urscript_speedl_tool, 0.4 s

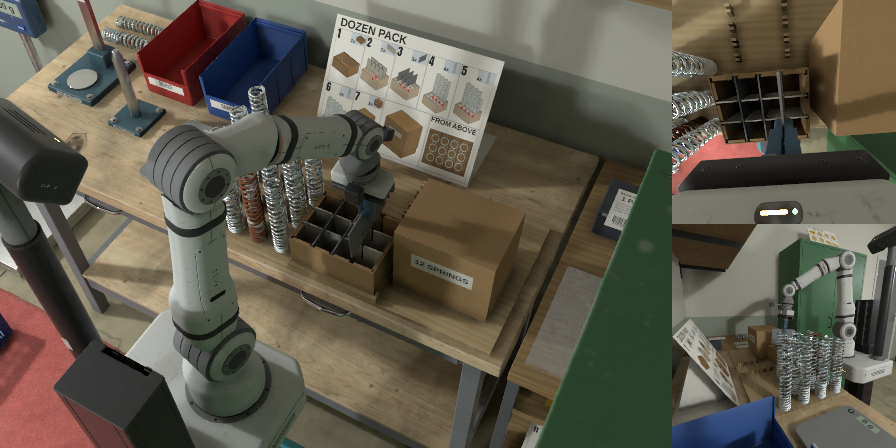R 7 1110 956, 4 100 8, 87 0 -49, 2. Base. Camera 1300, -4 77 64, 100 5 0

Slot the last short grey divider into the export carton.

speedl(in_tool([-0.002, 0.002, 0.024, 0.00, 0.00, 0.00]), a=5)
rq_move(255)
set_base([0.000, 0.000, 0.000])
